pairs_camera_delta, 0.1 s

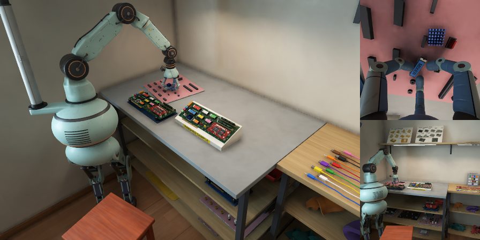R -49 -204 1730, 6 83 55, 97 -18 17, 29, tips 0 -22 133, 20 11 133, -20 11 133. Base. Camera 805, -6 -83 -55

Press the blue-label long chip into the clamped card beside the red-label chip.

position x=+0 y=+1 z=+1 rotation rx=+0.0 ry=+0.0 rz=+0.0 grip=+1 thumb thumb_x=+0 thumb_y=+0 thumb_z=+0 index index_x=+0 index_y=+0 index_z=+0 middle middle_x=+0 middle_y=+0 middle_z=+0 | base forward=+0 left=+0 turn_left=+0.0
